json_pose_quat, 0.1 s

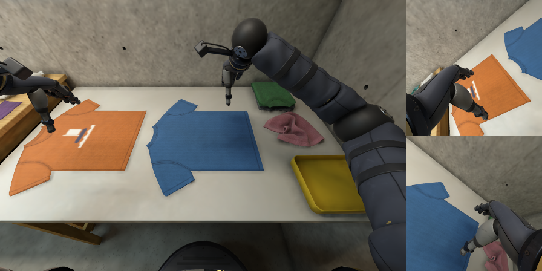R 605 -82 201, 0 0 -100, 100 0 0, 96, tips 15 -12 123, 21 106 124, 4 106 125, -13 107 122, -28 104 102. L 468 392 219, 0 0 -100, -100 0 0, 96, tips 15 12 123, 21 -106 124, 4 -106 125, -13 -107 122, -28 -104 102. Base. Head 0 49. Camera 128 0 511, 66 0 -75, 0 -100 0
{"right": {"position": [0.605, -0.082, 0.201], "rotation": [0.000, -0.707, -0.707, 0.001], "gripper": 0.096, "thumb": [0.015, -0.012, 0.123], "index": [0.021, 0.106, 0.124], "middle": [0.004, 0.106, 0.125], "ring": [-0.013, 0.107, 0.122], "little": [-0.028, 0.104, 0.102]}, "left": {"position": [0.468, 0.392, 0.219], "rotation": [0.000, 0.707, -0.707, 0.000], "gripper": 0.096, "thumb": [0.015, 0.012, 0.123], "index": [0.021, -0.106, 0.124], "middle": [0.004, -0.106, 0.125], "ring": [-0.013, -0.107, 0.122], "little": [-0.028, -0.104, 0.102]}, "base": [0.000, 0.000, 0.000], "head": [-0.001, 0.850]}

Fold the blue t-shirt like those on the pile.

{"right": {"position": [0.589, -0.094, 0.193], "rotation": [0.000, -0.663, -0.749, 0.001], "gripper": 0.089, "thumb": [0.015, -0.002, 0.124], "index": [0.021, 0.096, 0.125], "middle": [0.004, 0.095, 0.125], "ring": [-0.013, 0.096, 0.122], "little": [-0.028, 0.096, 0.106]}, "left": {"position": [0.459, 0.366, 0.211], "rotation": [0.000, 0.672, -0.740, 0.000], "gripper": 0.089, "thumb": [0.015, 0.002, 0.124], "index": [0.021, -0.096, 0.125], "middle": [0.004, -0.095, 0.125], "ring": [-0.013, -0.096, 0.122], "little": [-0.028, -0.096, 0.106]}}
